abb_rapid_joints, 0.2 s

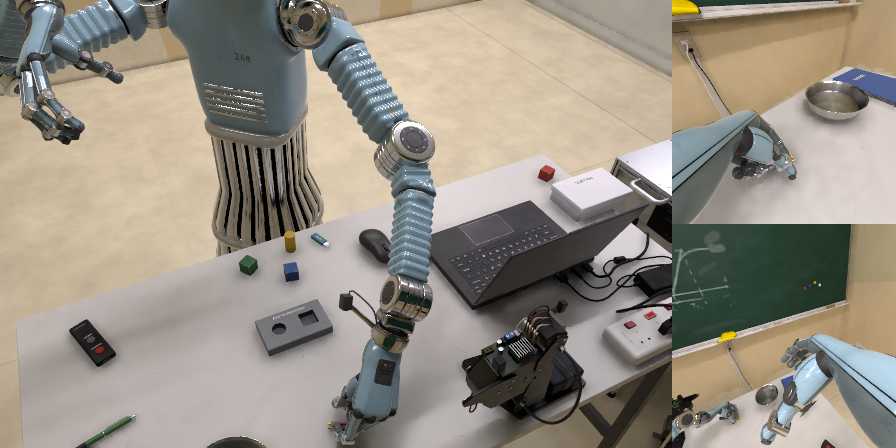R joints 69 45 -15 118 -112 85 -97, 511 13 519, -18 71 -68, 98 17 -7, 108, tips 16 23 126, 25 155 127, 7 155 127, -11 156 122, -28 156 103. L joints 34 55 -32 47 97 -37 5, 606 430 28, -8 -55 -83, -92 -28 28, 3, tips 18 -69 127, 16 -109 127, 7 -69 82, -10 -63 72, -21 -61 63. Torso joints 392. Camera 1076 597 940, -69 -25 -68, -34 94 0
T_ROB_R: MoveAbsJ [68.7,44.8,-15.2,118.0,-112.2,85.2,-97.3], vmax, fine, tool0;
T_ROB_R: g_MoveTo 108.0;
T_ROB_R: Set_thumb [16.1,22.8,126.3];
T_ROB_R: Set_index [24.9,155.3,127.3];
T_ROB_R: Set_middle [6.5,155.1,127.3];
T_ROB_R: Set_ring [-11.4,155.8,122.5];
T_ROB_R: Set_little [-28.0,155.9,103.0];
T_ROB_L: MoveAbsJ [34.3,54.7,-32.2,47.0,96.5,-36.6,4.8], vmax, fine, tool0;
T_ROB_L: g_MoveTo 2.8;
T_ROB_L: Set_thumb [17.6,-69.4,127.4];
T_ROB_L: Set_index [16.3,-108.8,127.1];
T_ROB_L: Set_middle [7.0,-68.8,81.6];
T_ROB_L: Set_ring [-9.6,-63.3,71.8];
T_ROB_L: Set_little [-20.8,-60.5,62.6];
Set_torso [391.8];

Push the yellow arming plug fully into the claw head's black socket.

T_ROB_R: MoveAbsJ [68.7,44.8,-15.2,117.9,-112.2,85.1,-97.4], vmax, fine, tool0;
T_ROB_L: MoveAbsJ [34.6,53.9,-32.0,45.6,96.8,-36.6,3.6], vmax, fine, tool0;
T_ROB_L: g_MoveTo 3.8;
T_ROB_L: Set_thumb [15.8,-68.9,127.3];
T_ROB_L: Set_index [16.2,-108.5,127.3];
T_ROB_L: Set_middle [7.5,-69.2,80.6];
T_ROB_L: Set_ring [-9.9,-63.8,71.7];
T_ROB_L: Set_little [-20.0,-60.5,62.3];
